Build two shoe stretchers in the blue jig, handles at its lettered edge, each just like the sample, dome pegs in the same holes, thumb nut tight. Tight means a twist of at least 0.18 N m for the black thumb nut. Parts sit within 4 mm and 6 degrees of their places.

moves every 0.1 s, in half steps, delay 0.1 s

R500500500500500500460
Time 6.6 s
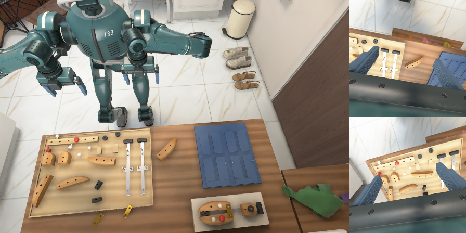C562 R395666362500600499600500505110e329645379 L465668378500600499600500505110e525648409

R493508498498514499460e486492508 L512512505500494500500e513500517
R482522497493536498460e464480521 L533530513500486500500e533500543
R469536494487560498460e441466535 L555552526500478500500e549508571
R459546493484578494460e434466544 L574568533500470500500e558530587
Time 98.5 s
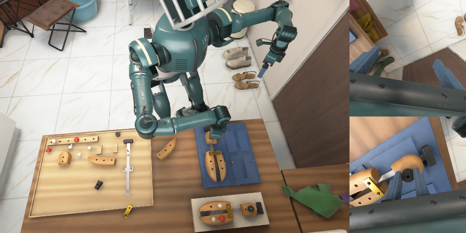C562 R546731343500600499518501598023e472676331 L614694419500600500560500580110e634663488

hold
R500502500500544500500
R500502500500588500500
R500502500500610500500e500500500
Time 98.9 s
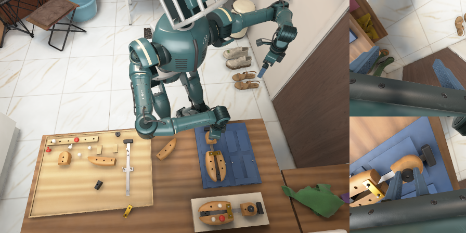C562 R546731343500600499537501593023e472677331 L614695419500600500560500580110e634663488

R500502500500612500500
R500502500500612500500
R500502500500612500500
R500502500500612500500
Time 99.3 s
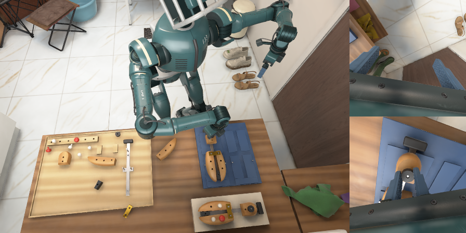C562 R546731344500600499592500539023e472677331 L614695419500600500560500580110e634662488

R502502499500612500500
R502502499500612500500
R501502498500612500500
R499502498500612500500
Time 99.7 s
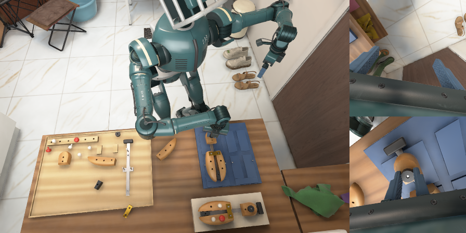C562 R546731344500600499592500461023e472679331 L614694419500600500560500580110e634662488

R501502498500612500500
R501502498500612500500
R501502498500612500500
R499502498500612500500
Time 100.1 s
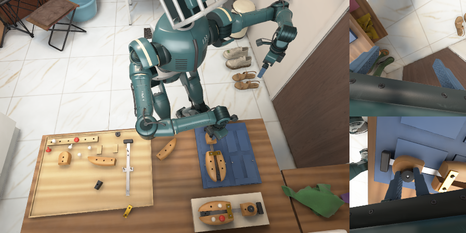C562 R546731343500600499536499407023e472681331 L614694419500600500560500580110e634662488

R499502498500612500500
R499502498500612500500
R499502498500612500500
R499502498500612500500
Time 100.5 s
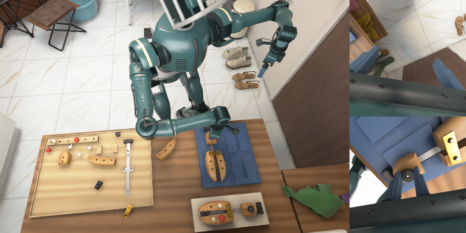C562 R546731343500600499458499409023e472683332 L614694419500600500560500580110e634662488

R499502498500612500500
R499502498500612500500
R499502498500610500500
R499500498500610500500
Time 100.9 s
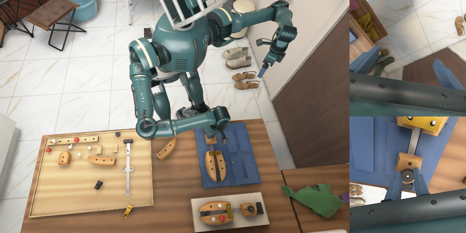C562 R546731343500600499406500467023e472685332 L614694419500600500560500580110e634662488

R499500498500612500500
R499500498500612500500
R499500498500612500500
R498500499500612500500
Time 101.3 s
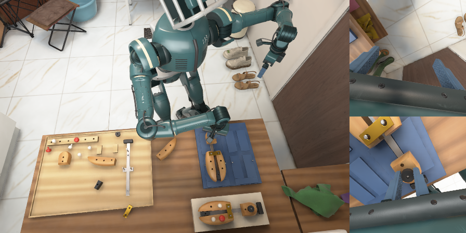C562 R546731343500600499410501545023e472688333 L614695419500600500560500580110e634662488

R498500499500604500500
R499500498500568500500
hold
hold
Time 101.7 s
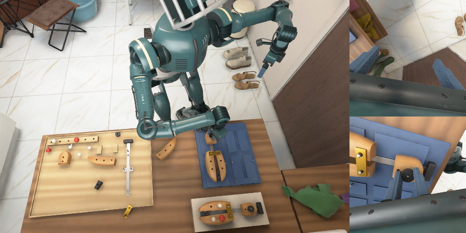C562 R546731343500600499451501587023e472690334 L614694419500600500560500580110e634662488

R499500498500500500500
hold
R499500498500500500515
R499500498500498500511
hold
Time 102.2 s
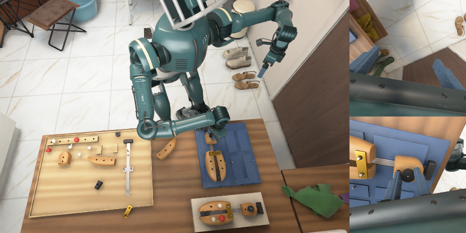C562 R545731343500600499452501588034e472690334 L614695419500600500560500580110e634662488

hold
R502500499500492500500
R502500499500454500500
R500498500500410500500
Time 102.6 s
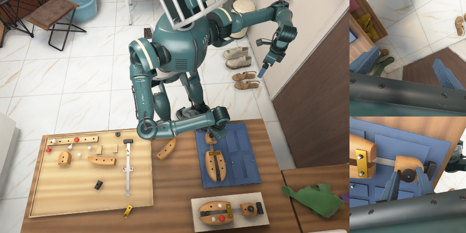C562 R546731343500600499441501580034e472689333 L614695419500600500560500580110e634662488

R500498500500388500500
R500500500500382500500
R502500499500382500500
R500500500500382500500
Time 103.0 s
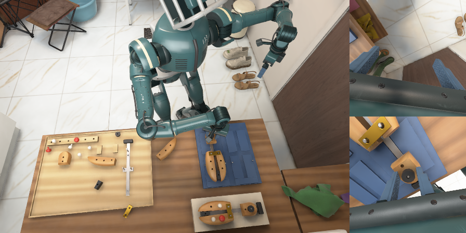C562 R546731343500600499401500511034e472686333 L614695419500600500560500580110e634662488

R502500501500382500500
R502500501500382500500
R501500502500382500500
R500500500500382500500
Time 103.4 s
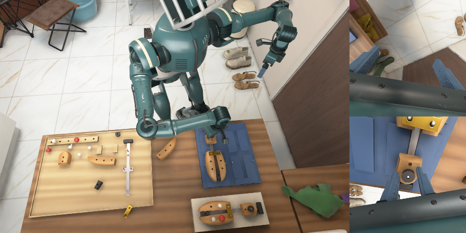C562 R546731343500600499426499433034e472684332 L614695419500600500560500580110e634662488

R500500500500382500500
R500500500502382499500
R500500500500384500500
R500500500500384500500
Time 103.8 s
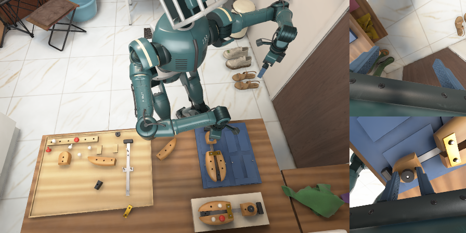C562 R546731343500600499501499400034e472682332 L614695419500600500560500580110e634662488

R501498502500382500500
R501500502500382500500
R498500501500382500500
R498500501500382500500
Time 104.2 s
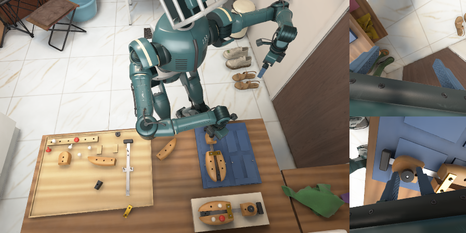C562 R546731343500600499575499434034e472680331 L614695419500600500560500580110e634662488

R500500500502382499500
R500500500500382500500
R498500501500382500500
R498500501500382500500
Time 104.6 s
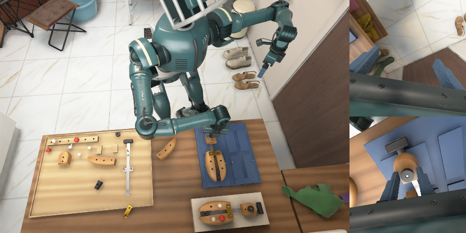C562 R546731344500600499599500513034e471678331 L614695419500600500560500580110e634662488

R499500498500382500500
R499500498500382500500
R500500500500382500500
R500500500500390500479
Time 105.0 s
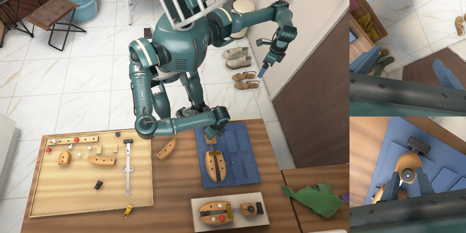C562 R546731343500600499556500583034e471677331 L614695419500600500560500580110e634662488

R500500500500430500500
R500500500500472500500
hold
R499500498500508500500
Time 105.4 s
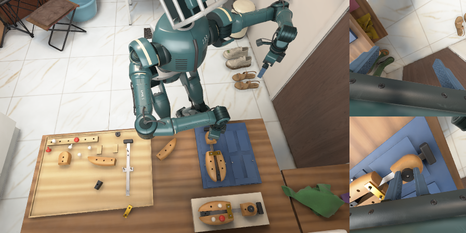C562 R546731343500600499527500596023e471676331 L614695419500600500560500580110e634662488

R500500500500548500500
R500500500500592500500e500498500
R500500500500614500500
R500500500500616500500
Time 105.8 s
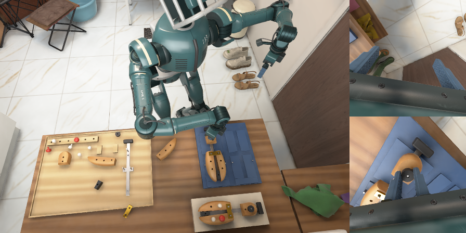C562 R546731343501600499573500569023e471676331 L614694419500600500560500580110e634662488

R500500500501616502500
R500500500500618500500
R502500499500618500500
R502500499500618500500
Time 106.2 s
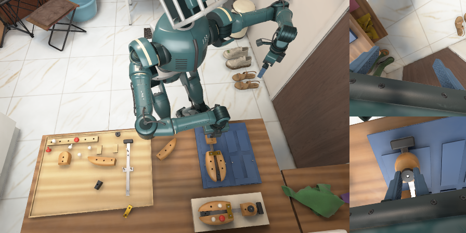C562 R546731343500600499600500492023e471678331 L614695419500600500560500580110e634662489

R502500499500618500500
R500500500500618500500
R500500500500618500500
R502500499500618500500
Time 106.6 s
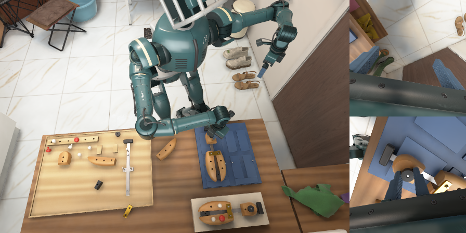C562 R546731343500600499560499420023e472680331 L614695419500600500560500580110e634662489

R501500498500618500500
R501500498500618500500
R499500498500618500500
R499500498500618500500
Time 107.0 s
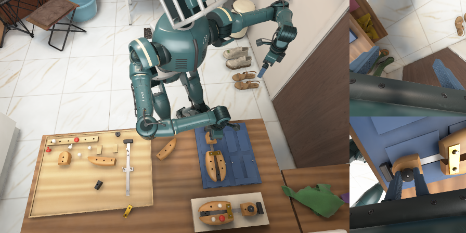C562 R546731343500600499480499402023e472682332 L614694419500600500560500580110e634662489

R499500498500618500500
R499500496500618500500
R499500496500618500500
R499500496500620500500
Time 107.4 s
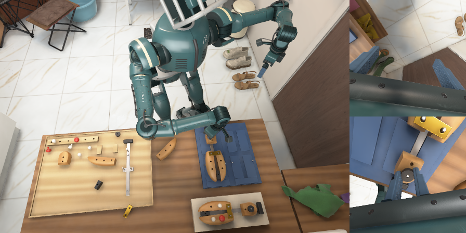C562 R546731343500600499414500450023e472684332 L614694419500600500560500580110e634662489

R499500496500620500500
R499500496500618500500
R499500498500618500500
R499500498498618501500e501506502
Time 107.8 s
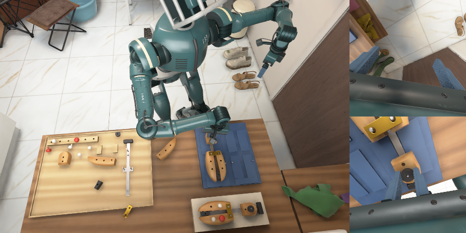C562 R546731343500600500405500532023e472687333 L614695419500600500560500580110e634662489

R499500498498618501500
R498500499500610500500
R498500499500572500500
hold
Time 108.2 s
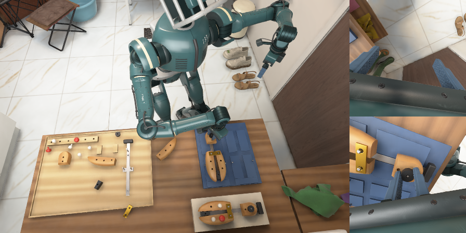C562 R546731343500600500450501586023e472689333 L614695419500600500560500580110e634662489

R499500498
hold
R499500498498500501515
R499500498498500501511
hold
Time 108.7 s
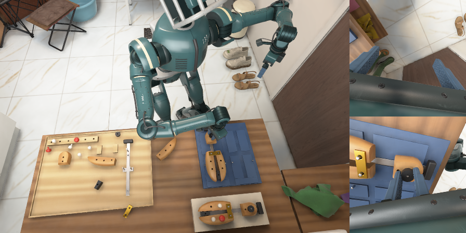C562 R546731343500600499452501588029e472689333 L614695419500600500560500580110e634662489

hold
R500500500500492500500
R500500500500452500500
R500500500500410500500
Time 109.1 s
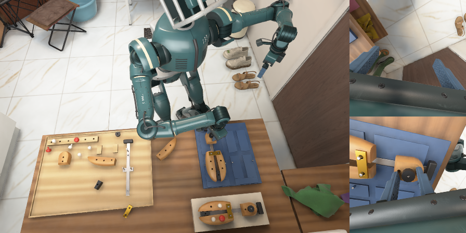C562 R546731343500600499447501585034e472688333 L614695419500600500560500580110e634662489

R502500499502386499500
R502500499502382499500
R500500500500382500500
R500500500500382500500
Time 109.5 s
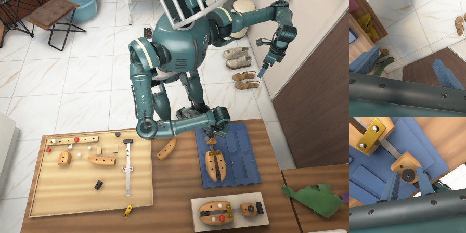C562 R546731343500600499402500522034e472686333 L614695419500600500560500580110e634662489

R500500500500382500500
R502500499500382500500
R502500499500382500500
R502500501499382498500
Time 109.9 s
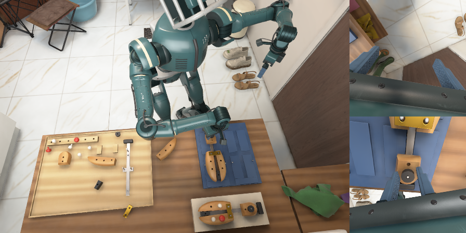C562 R546731343500600499419499441034e472683332 L614695419500600500560500580110e634662489

R501500502499382498500
R498500501500382500500
R500498500500382500500
R500498500500384500500
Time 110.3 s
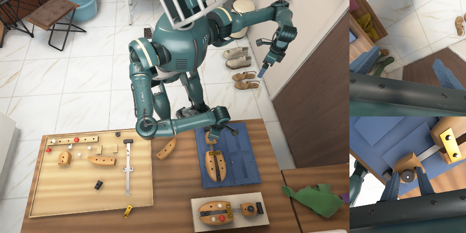C562 R546731343500600499491499400034e472681332 L614695419500600500560500580110e634662489

R500500500500382500500
R498502501500382500500
R500500500500382500500
R501500502500382500500
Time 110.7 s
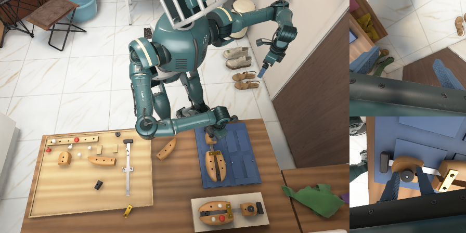C562 R546731343500600499568499427034e472679331 L614695419500600500560500580110e634662489

R501500502500382500500
R498500501500382500500
R498500499500382500500
R498500501500382500500
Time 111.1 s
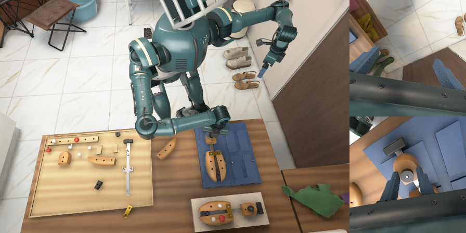C562 R546731343500600499600500503034e471678331 L614695419500600500560500580110e634662489

R500500500500382500500
R500500500500382500500
R499500498500384500500
R499500498500390500479
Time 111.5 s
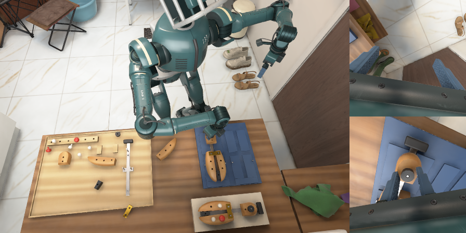C562 R546731343500600499564500577034e471676331 L614695419500600500560500580110e634662489

R499500498500430500500
R500500500500472500500
hold
R498500501498508501500
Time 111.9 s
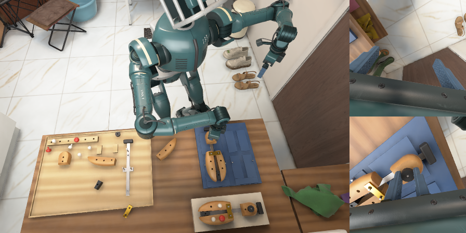C562 R546731343501600500527500596023e471676331 L614695419500600500560500580110e634662489

R498500501498548501500
R500500500501590502500
R500500500501614502500
R500500500500618500500
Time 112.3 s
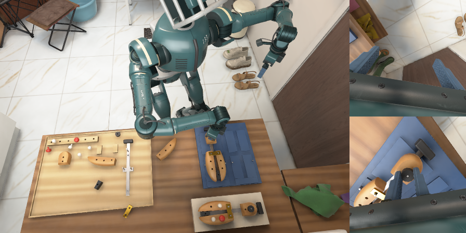C562 R546731343500600499565500576023e472677331 L614695419500600500560500580110e634662489

R500500500500618500500
R501500502500618500500
R502500501500618500500
R502500499500618500500
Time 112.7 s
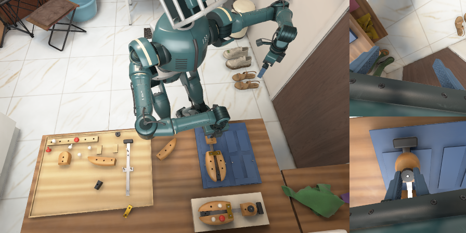C562 R546731343500600499600500502023e471678331 L614695419500600500560500580110e634662489

R502500499500618500500e500502500
R500500500502618499500
R502500499502618499500
R501500498500618500500
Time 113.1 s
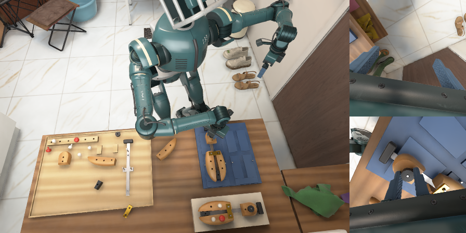C562 R546731343500600499568499427023e472679331 L614695419500600500560500580110e634662489

R501500498500618500500
R501500498500618500500
R501500498500618500500
R501500498500618500500
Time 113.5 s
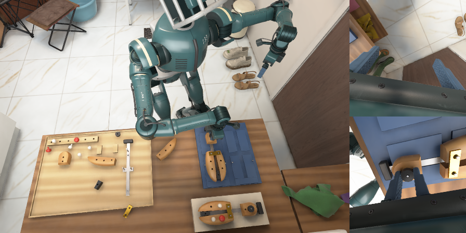C562 R546731343500600499490499400023e472682332 L614694419500600500560500580110e634662489

R501500498500618500500
R501500496500618500500
R499500496500618500500
R499500496500618500500
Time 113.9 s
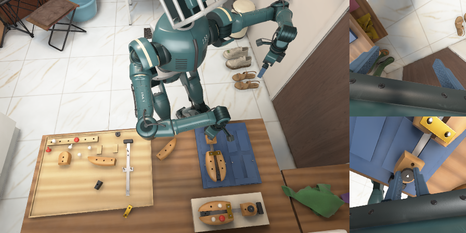C562 R546731343500600499419499441023e472684332 L614694419500600500560500580110e634662489

R499500496500618500500
R499500496500618500500
R499500496498620501500
R499500496498620501500
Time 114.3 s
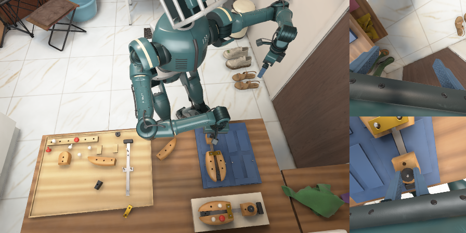C562 R546731343500600500402500521023e472687333 L614695419500600500560500580110e634662489

R499500496500618500500
R499500496500610500500
R497500497498572501500
hold
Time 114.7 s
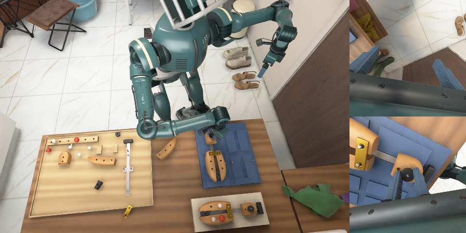C562 R546731343500600500447501585023e472690334 L614695419500600500560500580110e634662489

hold
R499500498500500500500
R499500498500500500515
R499500498498500501511
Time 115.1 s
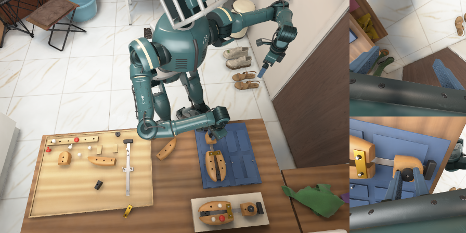C562 R546731343500600500452501588026e472690334 L614695419500600500560500580110e634662488

hold
hold
R500500500500492500500
R500500500500452500500
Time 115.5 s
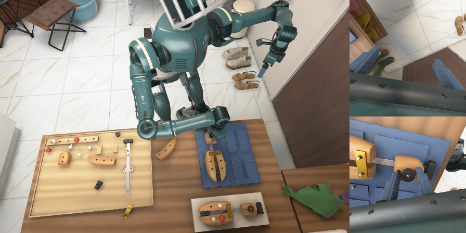C562 R546731343500600499450501587034e472689334 L614695419500600500560500580110e634662488

R499500498500410500500
R499500498500388500500
R502500499500382500500
R502500499500382500500
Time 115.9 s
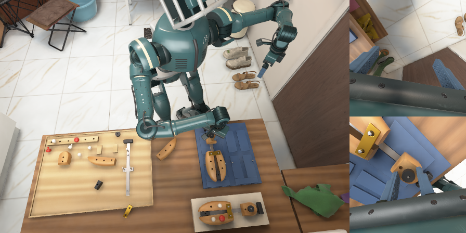C562 R546731343500600499405501532034e472687333 L614695419500600500560500580110e634662489

R500500500500382500500
R500500500500382500500
R501500502500382500500
R502500501500382500500
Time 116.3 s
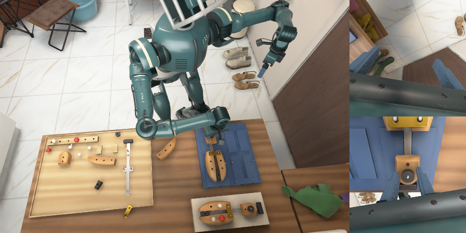C562 R546731343500600499413500450034e472684332 L614695419500600500560500580110e634662489

R500500500500382500500
R500498500500382500500
R500500500500382500500
R501500502500382500500
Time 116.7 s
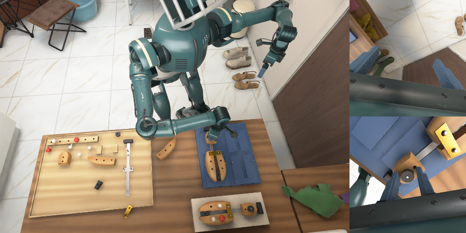C562 R546731343500600499480499402034e472682332 L614695419500600500560500580110e634662489

R500500500500384500500
R500500500500382500500
R500500500500382500500
R501500502500382500500
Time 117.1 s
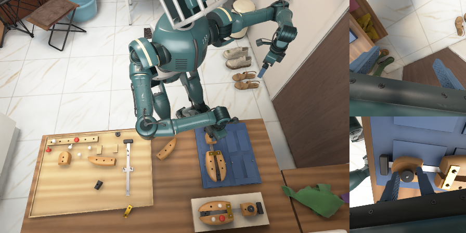C562 R546731343500600499560499420034e472680331 L614695419500600500560500580110e634662489

R499500502500382500500
R498500501500382500500
R498500499500382500500
R500500500500382500500
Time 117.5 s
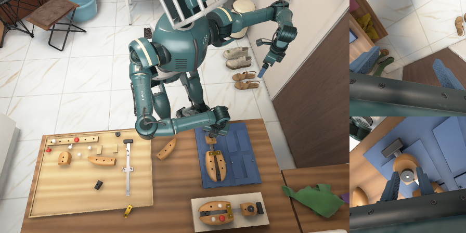C562 R546731343500600499600500492034e471678331 L614695419500600500560500580110e634662489

R500500500500382500500
R500500500500382500500
R498500501500384500500
R500500500500382500500
